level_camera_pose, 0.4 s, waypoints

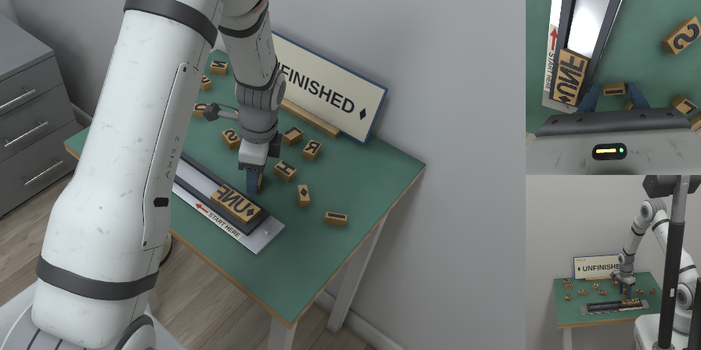R 20 717 624, 0 100 1, 18 -1 98, 54. Camera 745, 4 75 66, 100 -5 0
R505679406500600501518499598054

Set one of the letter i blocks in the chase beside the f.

R505680406500600501518499598043
